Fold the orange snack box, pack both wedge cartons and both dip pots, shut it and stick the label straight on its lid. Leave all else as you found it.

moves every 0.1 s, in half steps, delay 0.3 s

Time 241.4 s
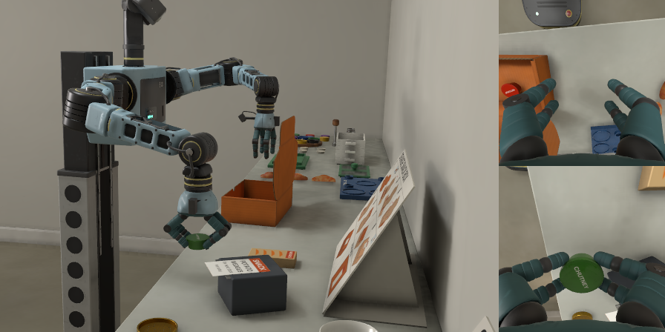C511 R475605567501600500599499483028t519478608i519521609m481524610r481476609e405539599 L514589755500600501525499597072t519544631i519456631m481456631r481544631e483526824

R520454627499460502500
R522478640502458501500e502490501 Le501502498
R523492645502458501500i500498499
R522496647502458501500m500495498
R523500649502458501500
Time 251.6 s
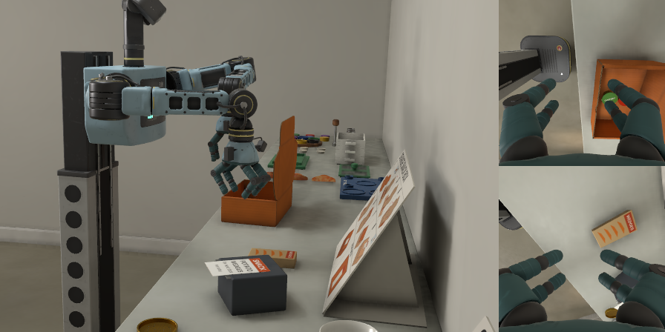C511 R496589602499600500578500438045t519469615i519530614m481531615r481469614e420534601 L486589728500600500597500477072t519544631i519456631m481456631r481544631e493524804

Lt500516499i500484499m500484499r500516499
Lt500534493i500466493m500469494r500531495
Lt500541486i500460486m500458485r500543485
Lt500535483i500465484m500462482r500538482
Li500476485
Lt500509493
Li500494495
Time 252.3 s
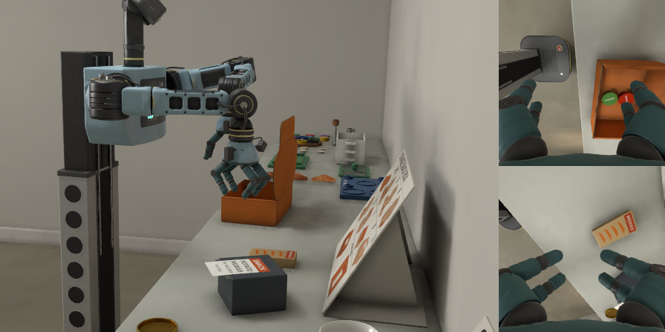C511 R496589602499600500578500438045t519469615i519530614m481531615r481469615e420534601 L486589728500600500597500477112t519585620i519419622m481418621r481582621e493524804

hold
Rt500497502i500503503m500503502r500497502
Rt500482508i500519509m500518509r500481509
Rt500462509i500543509m500542509r500457509
Rt500447499i500554500m500554500r500446500
Rt500455492i500546493m500545493r500455493
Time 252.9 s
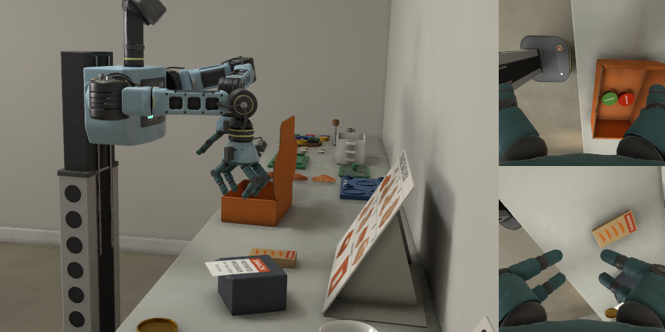C511 R496589602499600500578500438054t519465618i519534617m481534617r481466617e420534601 L486589728500600500597500477112t519592615i519407614m481406613r481592615e493524804

Ri500527490m500527490r500473490
Rt500487492i500514491m500515491r500485491
Rr500492494
hold
B500498500
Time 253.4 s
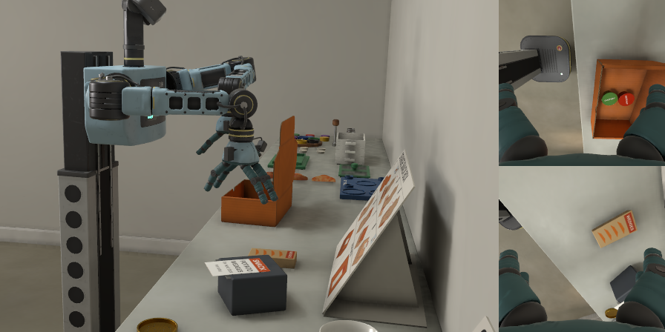C511 R496589602499600500578500438112t518408615i519590616m481590616r481410616e420534601 L486589728500600500597500477112t519592615i519407614m481406613r481592615e493524804

Ri500502498 B501494500
B503487501
B505479501
B507471502
B508465502
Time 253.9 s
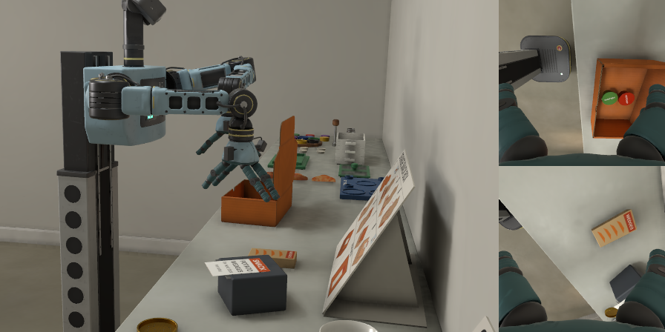C511 R496589600499600500578500438112t518405613i519592614m481595613r481407614e420534599 L485589727500600500597500477112t519592615i519407614m481406613r481592615e493524801

B510459502
B511453502
B512448503
B513444504
B514440504
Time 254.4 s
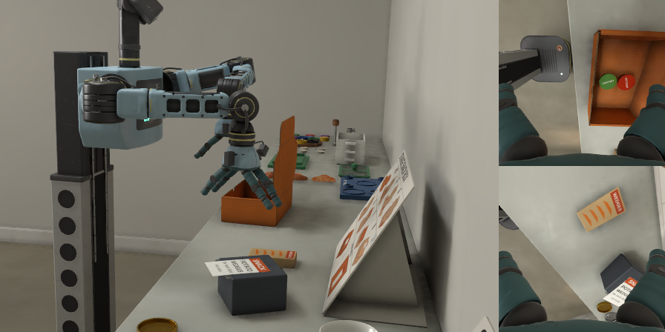C511 R497589581499600500579500438112t518405613i519592614m481595613r481407614e421534579 L485589707500600500598500478112t519592615i519407614m481406613r481592615e492524782

B515436504
B515434504
B516432504
B516431503
B516431503
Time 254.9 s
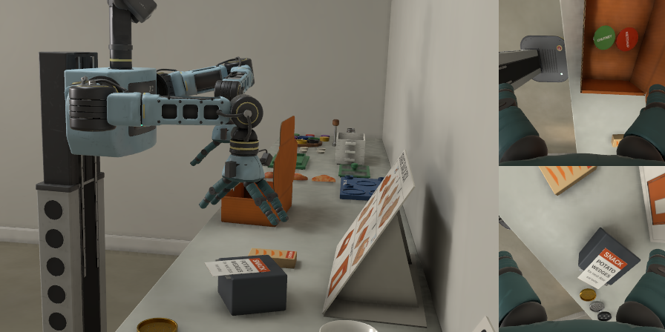C511 R499589550499600500580500439112t518405613i519592614m481595613r481407614e422534547 L485589676500600500598500479112t519592615i519407614m481406613r481592615e491524751

B515433504
B515434504
B515437504
B515440504
B513444503
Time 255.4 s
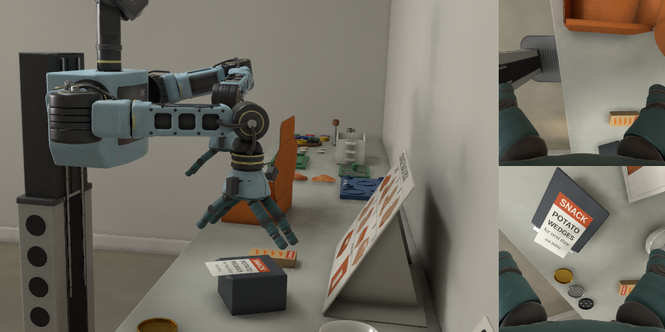C511 R501590514499600500580500440112t518405613i519592614m481595613r481407614e424534511 L486589640500600500598500481112t519592615i519407614m481406613r481592615e490524716

B512448503
B511453502
B510459502
B508465502
B506472502
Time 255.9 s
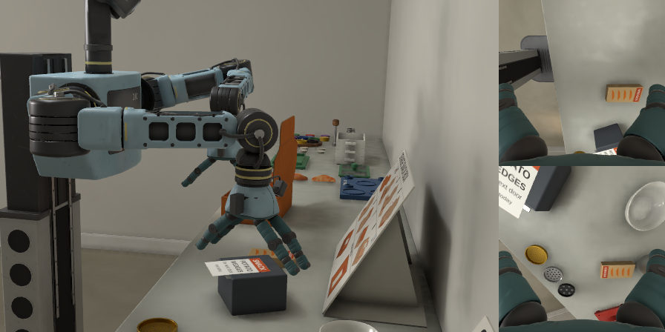C511 R503589486499600500581500441112t518405613i519592614m481595613r481407614e427534482 L487589612500600500598500482112t519592615i519407614m481406613r481592615e490524688

B504479501
B503486501
hold
hold
hold
